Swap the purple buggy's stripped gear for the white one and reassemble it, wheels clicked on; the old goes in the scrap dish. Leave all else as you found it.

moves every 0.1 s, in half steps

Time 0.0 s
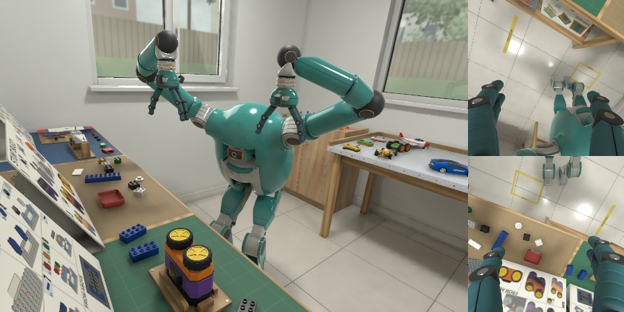C518 R442542491500600499589500455126t500425646i512574647m488574647e408510551 L538549468500600500411500545126t500575645i512426647m488426647e608521470

hold
R502494501e495510490 L500494500e496504493
R504480501e487520473 L502480501498500499500e489506480
R502464501e487516465 L502462501e484496476
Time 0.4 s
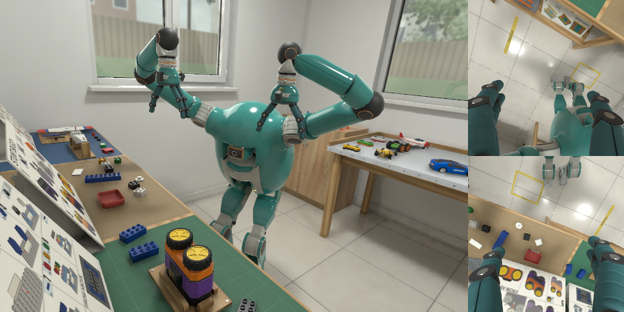C518 R442539491500600499589499455126t500425646i512574647m488574647e407512549 L539546468500600499411500546126t500575645i512426647m488426647e607522468

R500450500e497492476 L500450500e488476486
R499442502500500500500e507466492 L499442502e492460498
R501448502e508456502 L501448502e496454505
R502454501e507456504 L499454502e500456506
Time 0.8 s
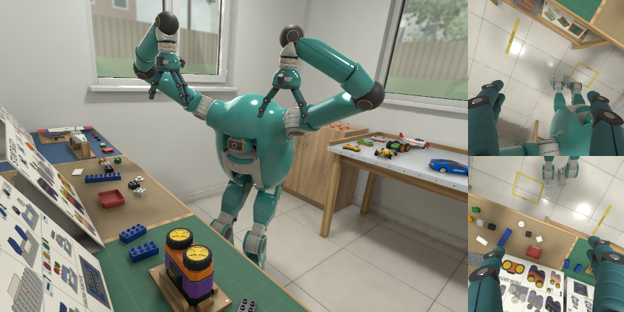C518 R442527492500600499589499454126t500425646i512574647m488574647e407507546 L539534469500600499411500546126t500575645i512426647m488426647e605514467

R501464498e505460504 L498462499e501460504
R499468498e503462505 L499468498e501464502
R497480497e498468506 L499478498e507468504
R499496498 L499494498
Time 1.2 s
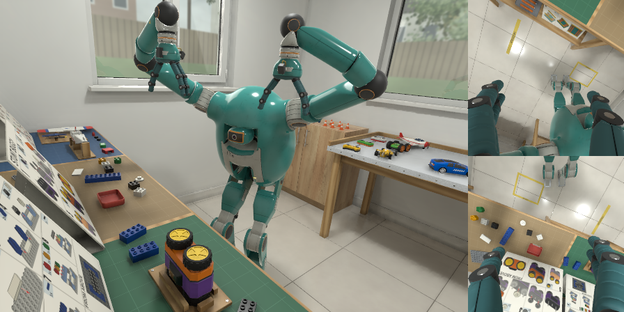C518 R442521491500600499589499455126t500425646i512574647m488574647e408499547 L538528468500600499411500546126t500575645i512426647m488426647e605506468

hold
hold
R500494500500500500500
hold
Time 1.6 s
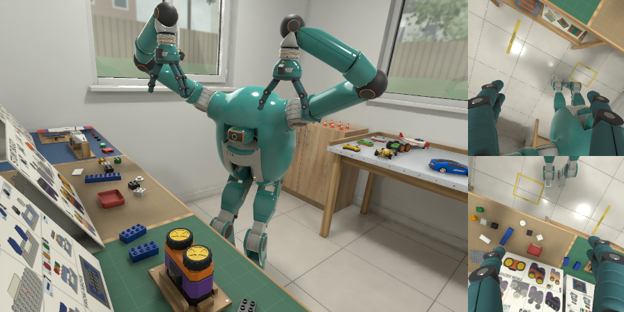C518 R442522491500600499589499454126t500425646i512574647m488574647e408499547 L538529468500600500411500546126t500575645i512426647m488426647e605506468

hold
B502502499
B504506496
R501500498 B507509494
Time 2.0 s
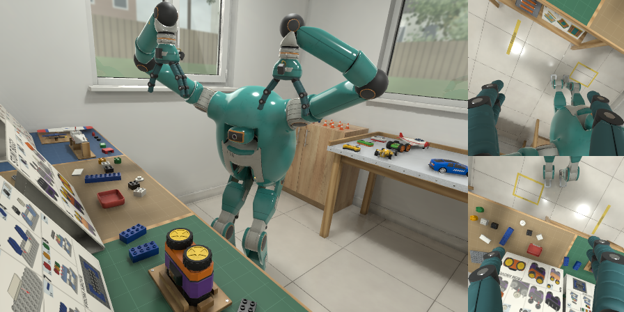C518 R442522490500600499589499454126t500425646i512574647m488574647e408499546 L538528466500600499411500546126t500575645i512426647m488426647e605506467

B509513492
B512516490
B515519488
B517522486
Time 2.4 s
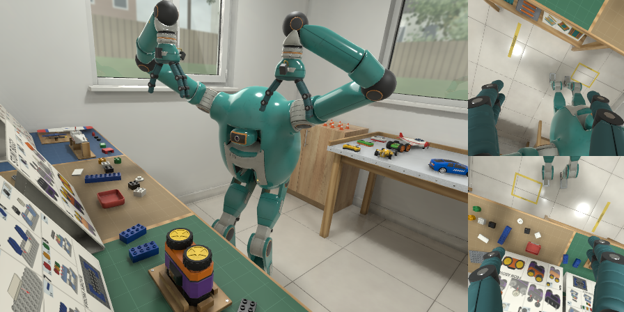C518 R443522485500600499587499451126t500425646i512574647m488574647e411499542 L539528458500600499413500549126t500575645i512426647m488426647e606506457

B519525484
B521527482
B523530481
B525532479
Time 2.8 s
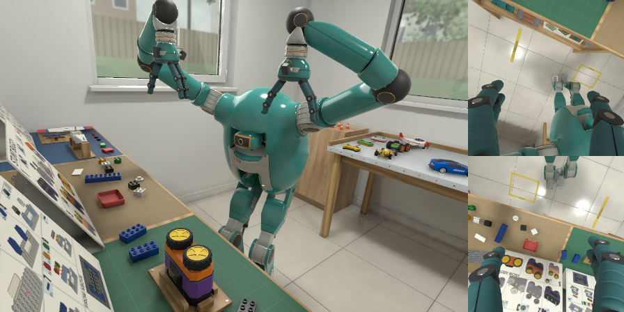C518 R445522476500600499584499446126t500425646i512574647m488574647e415499535 L539528444500600499416500554126t500575645i512426647m488426647e606506440

B526534478
B527535477
B528537477
L500500500 B529538476
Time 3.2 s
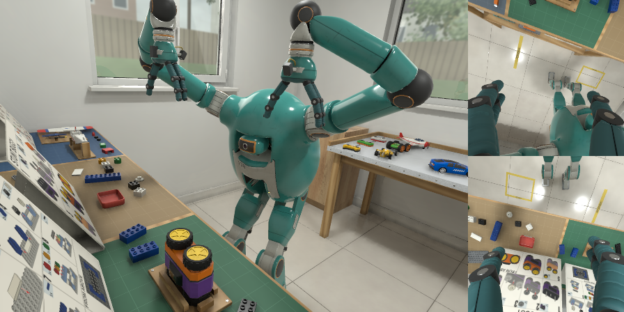C518 R446522464500600499581499441126t500425646i512574647m488574647e421499525 L538528425500600499420500559126t500575645i512426647m488426647e604506418

B530538475
B530538475
B530538475
B530538475
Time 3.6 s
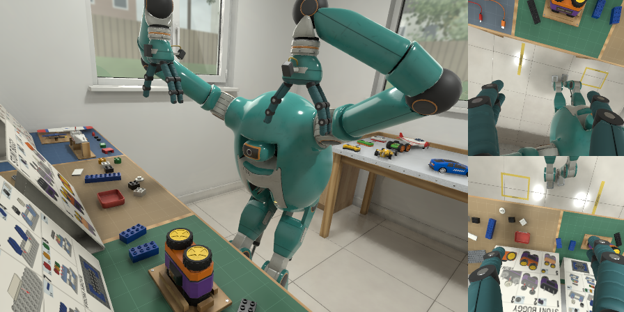C518 R446522451500600499576499435126t500425646i512574647m488574647e426499514 L535529406500600499424500565126t500575645i512426647m488426647e600506393

B529538475
B528537476
B528536477
B527534478
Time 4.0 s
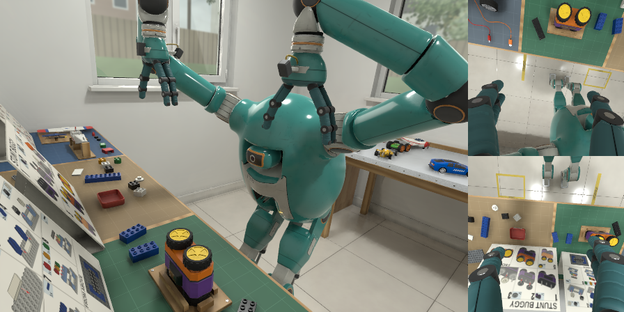C518 R446522439500600499571500430126t500425646i512574647m488574647e430499503 L531529387500600499429500571126t500575645i512426647m488426647e595506370

B526533479
B524531480
B522529482
B520527483
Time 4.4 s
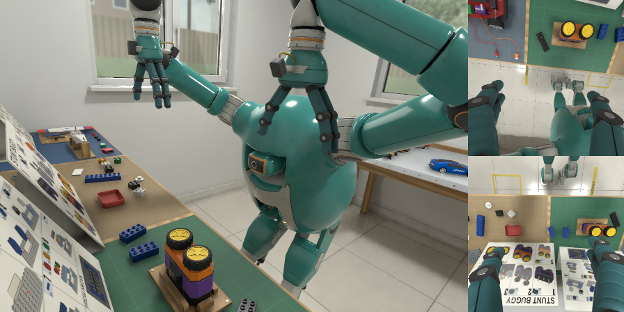C518 R445522429500600499567500426126t500425646i512574647m488574647e433499494 L527529372500600499433500575126t500575645i512426647m488426647e590506351

B518524484
B516520486
B514517489
B511514491
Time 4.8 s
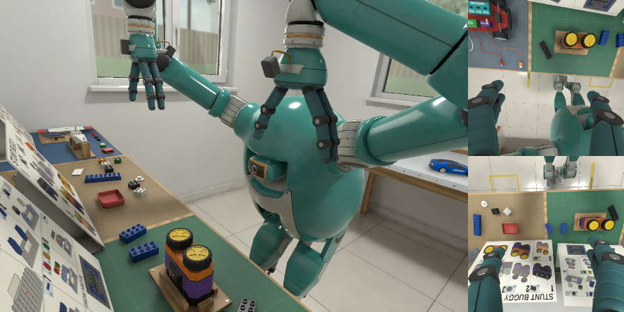C518 R443522422500600499564500423126t500425646i512574647m488574647e434499487 L523529363500600500436500577126t500575645i512426647m488426647e585506338

B508512493
B505508495
B503504497
hold
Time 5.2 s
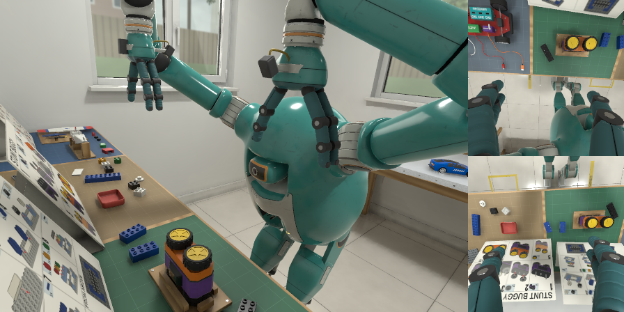C518 R443522420500600499563500422126t500425646i512574647m488574647e435499485 L522529359500600500437500578126t500575645i512426647m488426647e583506333

hold
hold
hold
hold
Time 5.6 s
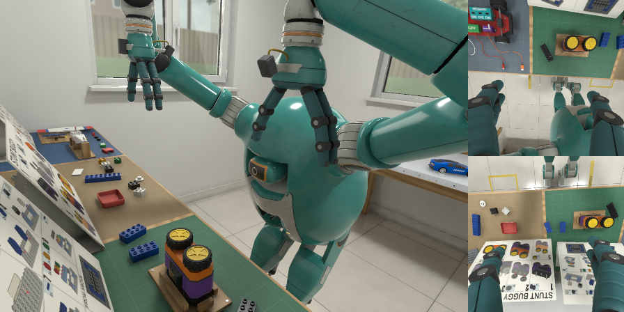C518 R443522420500600499563500422126t500425646i512574647m488574647e435499485 L522529360500600499437500578126t500575645i512426647m488426647e583506333

hold
R507512490500488500500t500503500i500497500m500497500e503496497 L495512496500508506500t500497500i500503500m500503500
R517526478500476500500t500512500i500489500m500489500e507492492 L492524493500518513500t500488500i500512500m500512500
R524534468500470500500i500488500m500488500e508490488 L490534491503526518500t500488500i500512500m500512500
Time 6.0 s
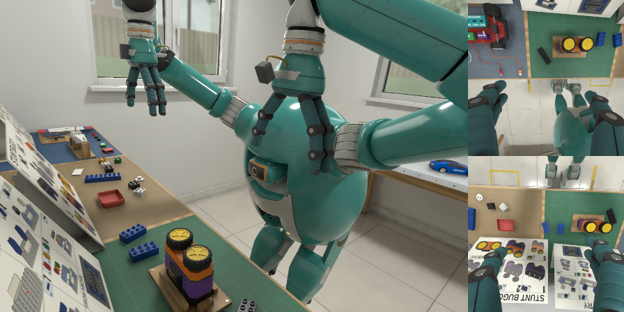C518 R445526417500600500571500430118t500432646i512567647m488567647e435498484 L521532359494600500445496583118t500568646i512433647m488433647e585507332

R525536466500466500500t500510499i500489499m500489499e506496481 L488538490503528520500t500489500i500511500m500511500
R525538464500462500500t500507499i500490499m500490499e502506473 L486540490502528521500t500493500i500511500m500511500
R525542466500464500500t500506500i500489500m500489500e498514470 L486540490502528521500t500494500i500511500m500511500
R527540464498464499500t500506500i500488500m500488500e499516468 L486538490504530522500t500495500i500510500m500510500
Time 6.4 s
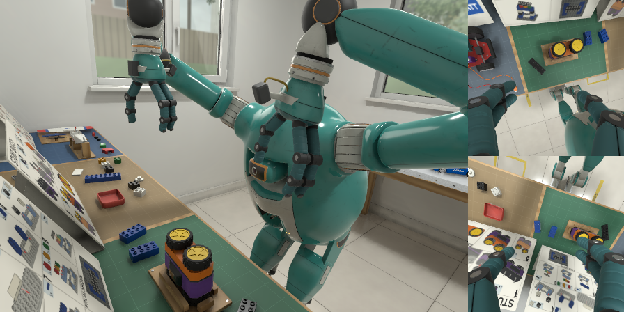C518 R451534410500600500587500451095t500441646i512554647m488554647e436498479 L517540357479598505465488593094t500558646i512447647m488447647e595512332

R527540464500464500500t500506500i500487500m500487500e500518466 L486540490504530522500t500494500i500504500m500504500
R525538466500464500500t500507500i500488500m500488500e500518465 L486538490502528521500t500493500i500503500m500503500
R525538466500464500500t500508500i500495500m500495500e502516465 L486538490502528521500t500501500i500503500m500503500
R525540466500464500500t500509500i500495500m500495500 L486540490503528520500t500489501i500513500m500513500
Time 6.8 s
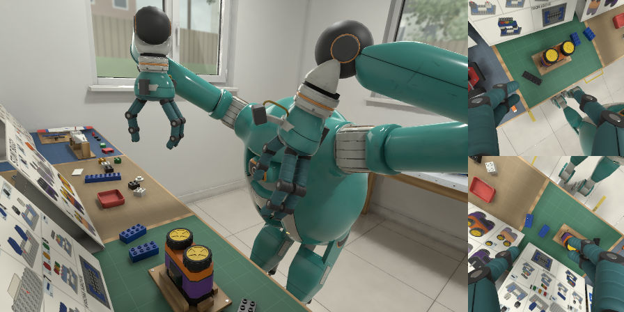C518 R456542402500600500597500476075t500450646i512542647m488542647e436502471 L514549354466593513488482598086t500554646i512451647m488451647e604516334

R527540464500464500500t500509500 L486540490503528520500t500497500i500501500m500501500
R527540464499462498500t500501500i500499500m500499500 L486540490504530522500t500489500i500506500m500506500
R525540464499464498500t500506500i500492500m500492500 L486538490504530522500t500502499i500494500m500494500
R525540466500464500500t500503500i500499500m500499500 L484538489502530521500t500502499
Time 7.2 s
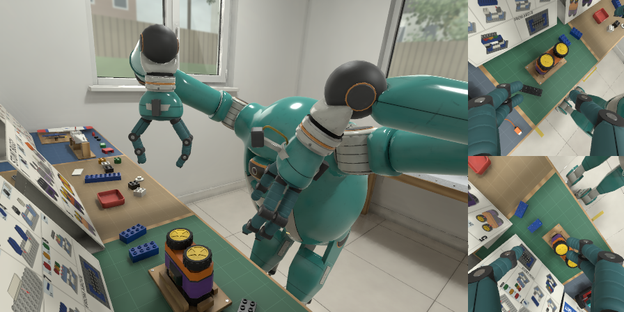C518 R462551394500600500600500504065t500456646i512538647m488538647e437507463 L511557352456587524512480597075t500547646i512455647m488455647e611518336

R525538466499464502500t500509499i500494499m500494499 L485538487502528521500
R527538464500464500500t500502500i500502500m500502500e513518462 L487540488502528521500
R527540464500464500500t500501500e515516465 L486540490502528521500
R525540466500464500500 L484540489502528521500
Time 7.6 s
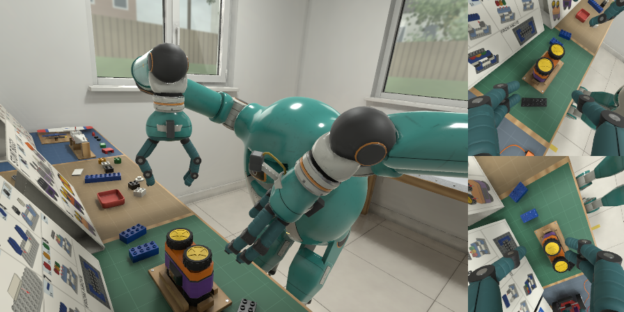C518 R468559386500600500595500531061t500460645i512538646m488538646e440512455 L507566350449579535536482592081t500550645i512451647m488451647e613520336

R525538466498464499500i500502500m500502500 L485538487502530521500
R525538466498464499500 L485538487503530520500
R525538466500464500500 L485540487502528521500
R524534469500468500500 L485540487502528521500
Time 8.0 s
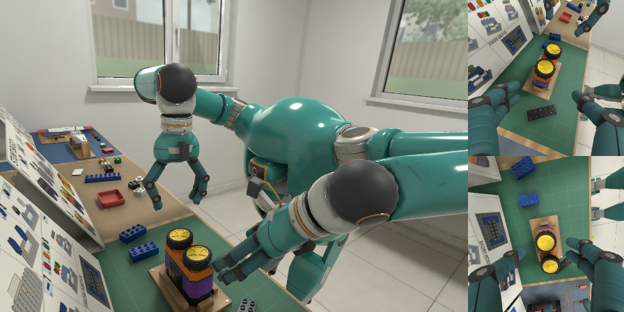C518 R473567379500600500584500555062t500460645i512539646m488539646e443517447 L504575348446570548556488582081t500550645i512451647m488451647e610522334

R518526476500476500500 L484540489502530521500
R510516486500486500500 L484540489502530521500
L484538489503528520500
L486530492502522515500
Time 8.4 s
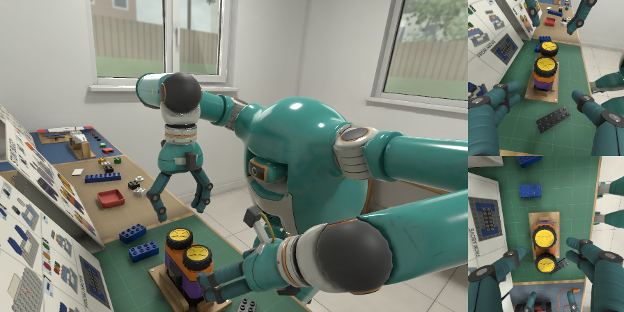C518 R475570376500600500578500562062t500460645i512539646m488539646e445520443 L501583346448561560573496568081t500550645i512451647m488451647e604528330

L488522497500518513500e482548484
L493516496499514510500e493558488
Le498544491
hold
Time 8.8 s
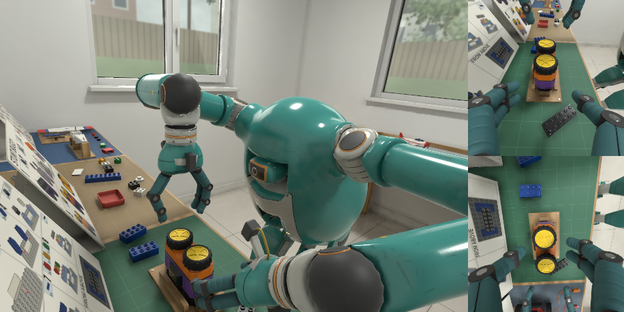C518 R475571376500600500578500562062t500460645i512539646m488539646e445520443 L500586345449557564578500562081t500550645i512451647m488451647e601538328

L498496499
hold
R498504499 L497506503t500496500i500504500m500504500
R497520497 L487522515t500493500i500503500m500503500
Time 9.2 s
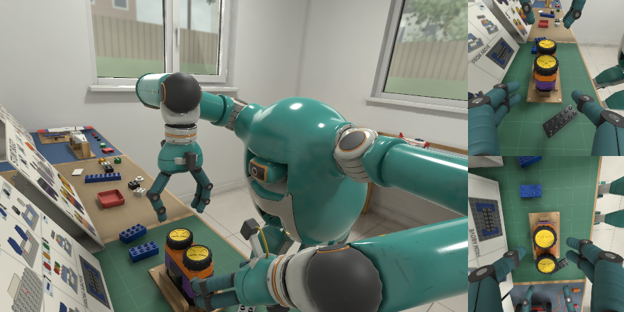C518 R475571376500600500579500562062t500460645i512539646m488539646e445520443 L499586345449558564578500562079t500548645i512452647m488452647e601538328

R497536497500498500500 L477538527t500482499i500512500m500512500
R497540497e496514501 L469544535t500498500i500502500m500502500
R497538497 L468544536500498500500t500488499i500512499m500512499
R498534499 L470538537t500508500i500497499m500497499
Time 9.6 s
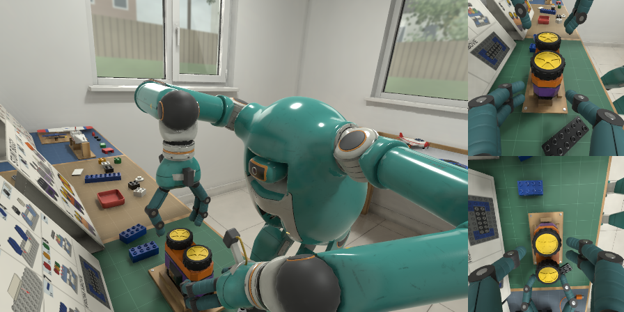C518 R474579376500600500578500563062t500460645i512539646m488539646e445523443 L493596353449557564578500563059t500537645i512461647m488461647e596543326

R500532500 L473532534
R498528499 L474526532
R500526500 L477522527i500496500m500496500
R500516500 L487512517t500502500
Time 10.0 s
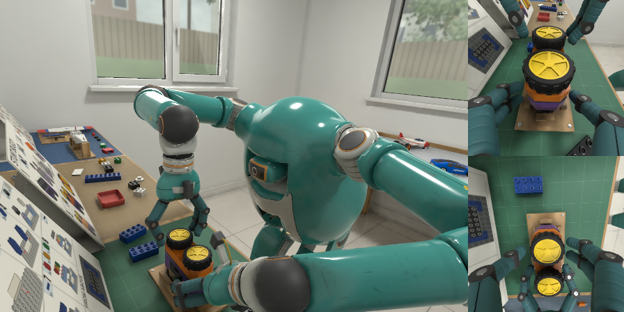C518 R474585376500600500578500563062t500460645i512539646m488539646e444527443 L488601359449557564578500563072t500545645i512456646m488456646e591548325

hold
L500500500
hold
Rt500505500i500495500m500495500 Lt500495500i500505500m500505500
hold
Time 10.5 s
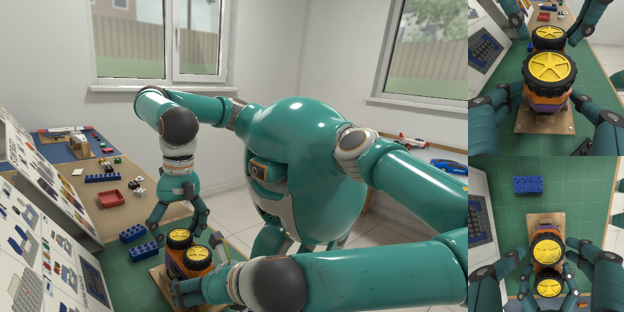C518 R474585376500600500578500563059t500462645i512538646m488538646e444527443 L487601360449558564578500563070t500544645i512457646m488457646e591549325

Rt500505500i500495500m500495500 Lt500495500i500505500m500505500
Rt500505500i500495500m500495500 Lt500495500i500505500m500505500
Rt500505500i500495500m500495500 Lt500495500i500505500m500505500
Rt500505500i500495500m500500501 Lt500495500i500505500m500505500
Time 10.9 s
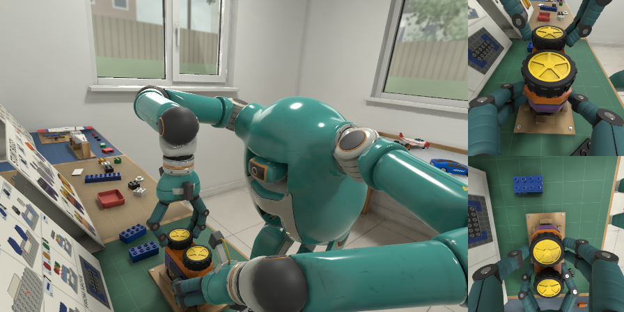C518 R474585376500600500578500563050t500466646i512533647m488534647e444527443 L487601360449557564578500563058t500538645i512462646m488462646e591549325

Rt500507498i500495499m500495499 Lt500495500i500505500m500505500
Rt500519495i500486497m500485497 Lt500495500i500505500m500505500
Rt500530489i500477494m500475493 Lt500495500i500505500m500505500
Rt500531488i500475493m500474493 Lt500501500i500505500m500505500
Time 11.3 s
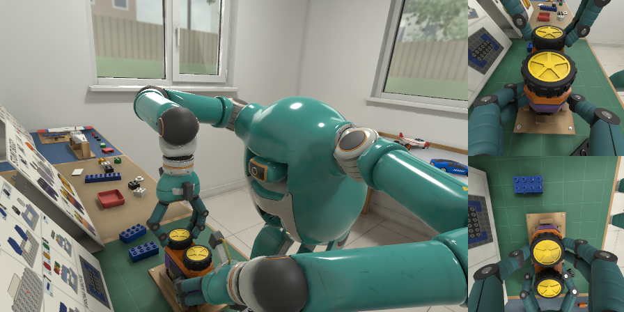C518 R474585376500600500578500563046t500469645i512532646m488533646e444527443 L487601360449558564578500563050t500534646i512467646m488467646e591549325

Rt500532487i500474492m500473492 Lt500501500i500505500m500505500
Lt500493499
Lt500478494i500512497m500512497
Rt500531488 Lt500467489i500521494m500520494
L500502500t500466488i500523493m500523493
R500494500 L500510500t500466487i500525492m500525492
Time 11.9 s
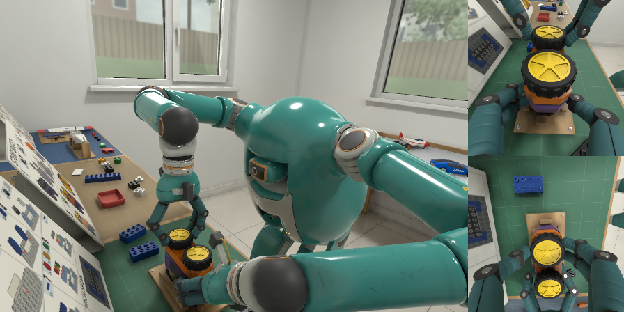C518 R474585376500600500578500562046t500469645i512532646m488533646e444527443 L487601360449557564578500563046t500532645i512469646m488470646e591549325

R500488500 L501518498
R500484500 L501522498
R500484500 L501524498t500467488
R500484500 L501526498
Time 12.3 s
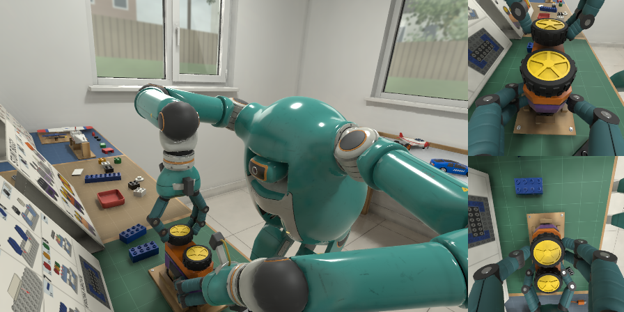C518 R474583376500600500578500563046t500469645i512531646m488532646e444526443 L487601360448557564578501563045t500532645i512469646m488470646e591550325

R503476503 L501522498
R509470519 L501516498
R520472539e486474525 L501510498
R532484562 L501508498
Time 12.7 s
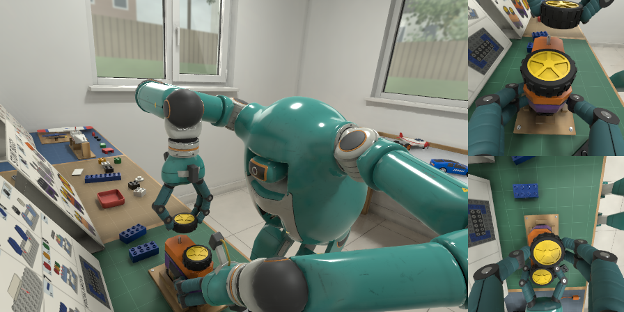C518 R477577380500600500578500563046t500469645i512532646m488533646e443522445 L487601360449557564578500563045t500532645i512470646m488470646e591549325

R539504574
R540524577
R538540570
R532560555e485518514
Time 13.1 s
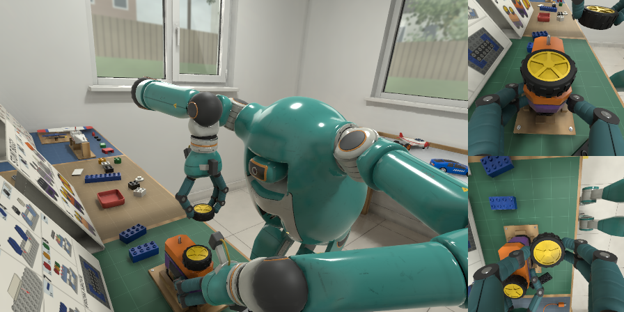C518 R485581396499600499578501563046t500469645i512532646m488533646e437523452 L487601360449557564578500563045t500532645i512470646m488470646e591549325

R523576542
R513586525
R507586512
R501574504
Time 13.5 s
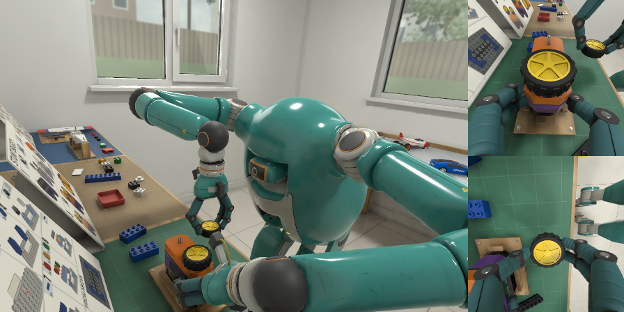C518 R488598402500600500578500563046t500469645i512532646m488533646e436531452 L487601360449557564578500563045t500532645i512470646m488470646e591549325

R500558500
R501540498
R500526500
R498512499
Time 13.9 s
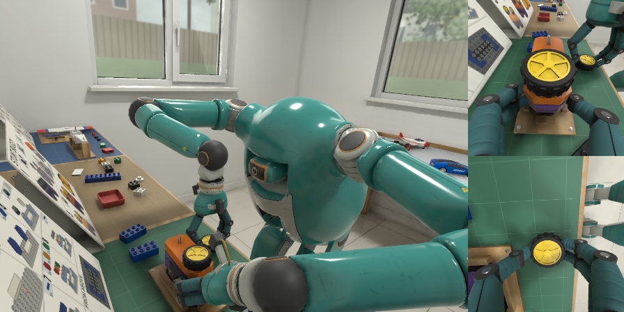C518 R489608402500600500578500562046t500469645i512532646m488533646e435537452 L487601360449557564578500563045t500532645i512470646m488470646e591549325

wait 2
Rt500530489i500475493m500474492
Rt500515496i500488497m500487497
Rt500499500i500500501m500500501
Rt500498500i500502500m500502500
Rt500498500i500503500m500503500
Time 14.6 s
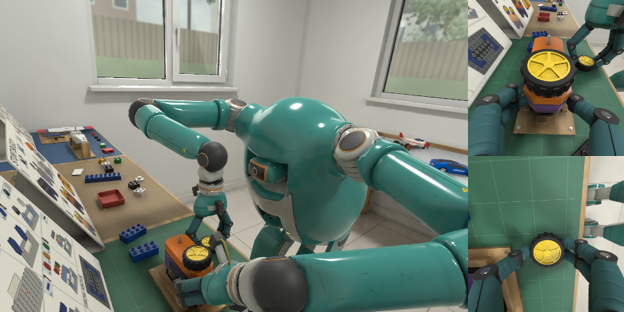C518 R488608402500600500578500563050t500467645i512533647m488534647e435538452 L487601360449557564578500563045t500532645i512470646m488470646e591549325

Rt500497500i500504500m500504500
Rt500494500i500506500m500506500
Rt500493500
Rt500495501i500503500m500502500
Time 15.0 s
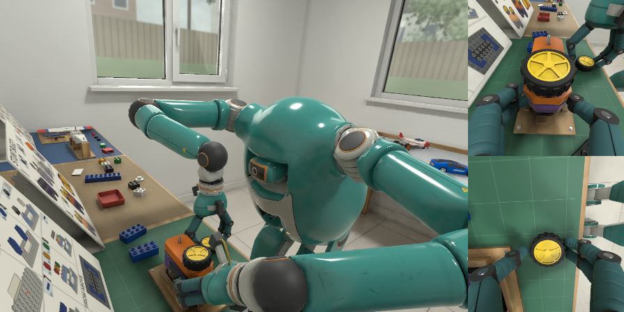C518 R488608402500600500578500563060t500462645i512538647m488539647e435537452 L487601360449557564578500563045t500532645i512470646m488470646e591549325

hold
hold
R501490498
R501470498
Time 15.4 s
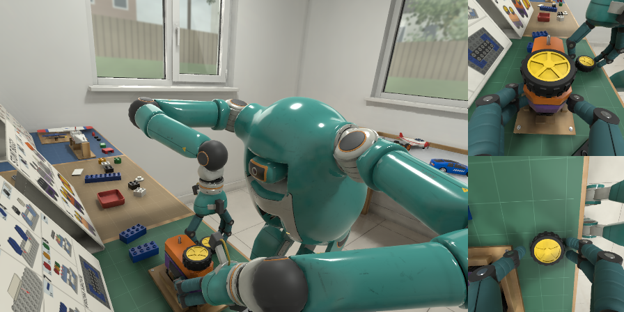C518 R489607402500600500578500563063t500459646i512539647m488540647e435537452 L487601360449557564578500563045t500532645i512470646m488470646e591549325

R499444498e500460506
R499422498
R498408487
R498404472
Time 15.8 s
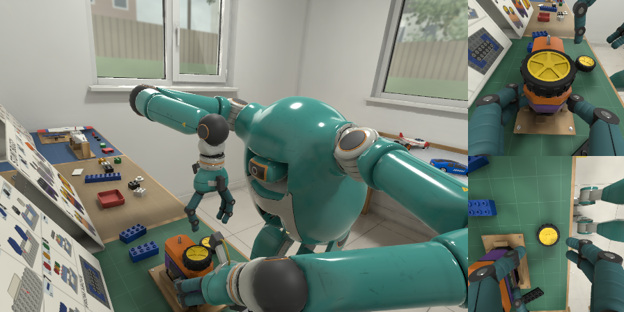C518 R488589401500600500578501563063t500459646i512539647m488540647e436528453 L487601360449557564578500563045t500532645i512469646m488470646e591549325

R496416451
R494434429
R493454410e543476452
R492476400
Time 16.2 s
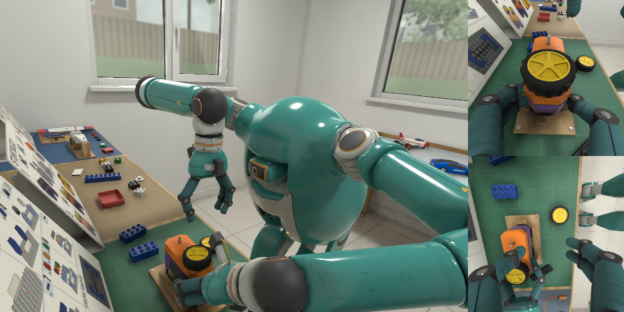C518 R487576385500600500578500563063t500459646i512539647m488540647e443521446 L487601360449557564578500563045t500532645i512470646m488470646e591549325

R491490395
R490498393498500501500
R491512410
R495532434
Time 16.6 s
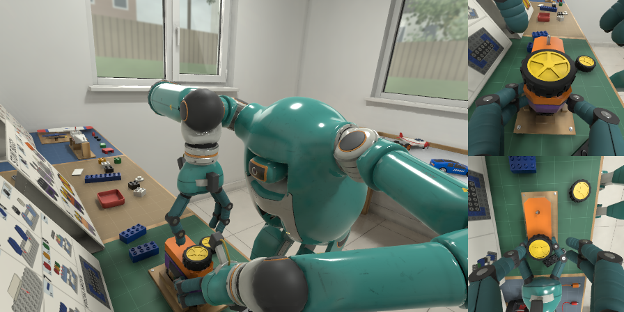C518 R486577365501600501578499563063t500459646i512539647m488540647e455523433 L487601360449557564578500563045t500532645i512469646m488470646e591549325

R495540461
R496534484
R497528497
R500528500e495508503
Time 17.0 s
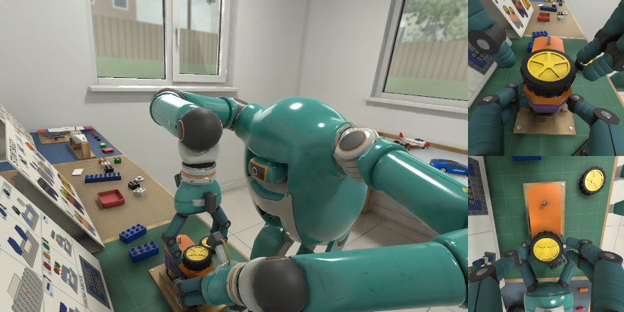C518 R485584362500600500578500563063t500459646i512539647m488540647e458527430 L487601360449557564578500563045t500532645i512470646m488470646e591549325

R500520500
hold
hold
Rt500501500i500499500m500499500
Rt500505500i500495500m500495500
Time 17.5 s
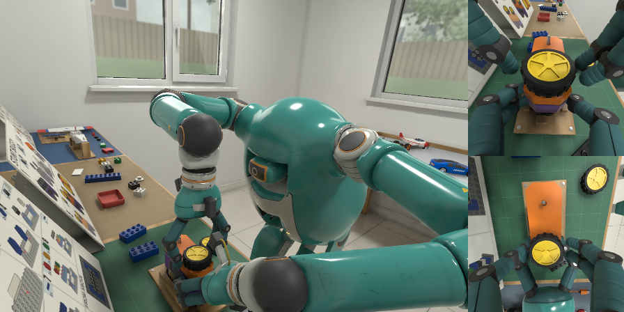C518 R485585362500600500578500563062t500459646i512539647m488539647e458528430 L487601360449557564578500563045t500532645i512470646m488470646e591549325

hold
Rt500505500i500495500m500495500
Rt500505500i500495500m500495500
Rt500505500i500495500m500495500
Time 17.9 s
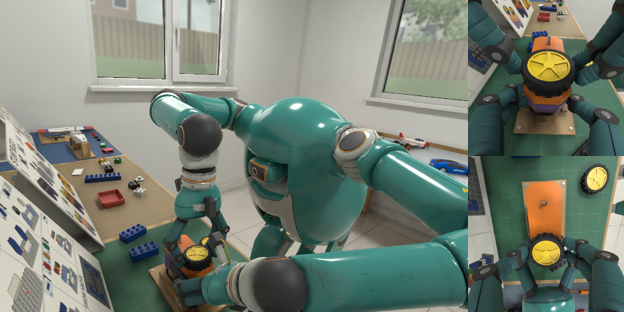C518 R485585362500600500578500563051t500465646i512533647m488534647e458528430 L487601360449557564578500563045t500532645i512470646m488470646e591549325

Rt500501500i500495500m500494500
Ri500495500m500499500
Rt500509498i500494499m500494499
Rt500523493i500486496m500485496
Rt500534488i500478493m500476493
R501498498t500534487i500476492m500475492 L501512498
R501494498i500475492m500474492 L501514498
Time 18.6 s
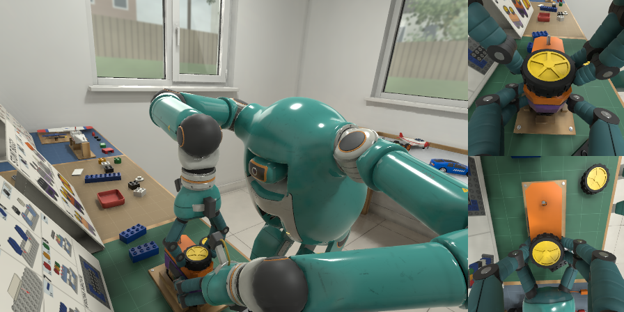C518 R485586362500600500578500562046t500468645i512530646m488531647e458528430 L487601360449557564578500563045t500532645i512470646m488470646e591549325

R501488498 L501518498
R501484498 L501524498
R500484500 L501526498
R499480498
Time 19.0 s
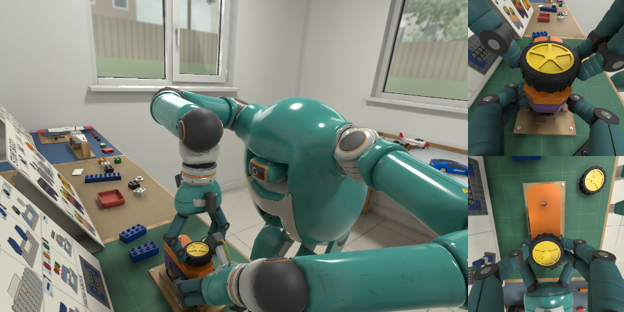C518 R485583362500600500578500563046t500468645i512530646m488531647e458527430 L487601360448557564578501563045t500532645i512470646m488470646e591550325

R505472510 L501520498
R514470531 L501512498
R524478553 L501508498
R535494571e468480530
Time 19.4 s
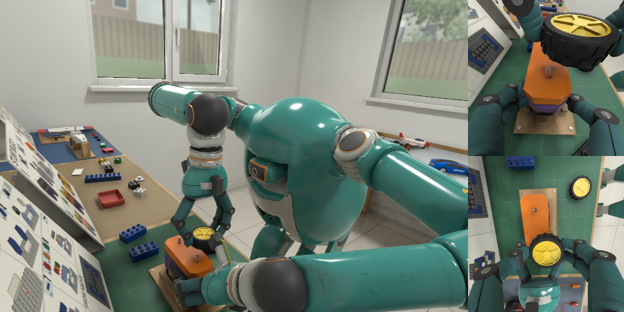C518 R489577368500600499578501563045t500468645i512530646m488531647e455523434 L487601360449557564578500563045t500532645i512470646m488470646e591550325

R539514578
R537530578
R531552565
R524568551502500499500
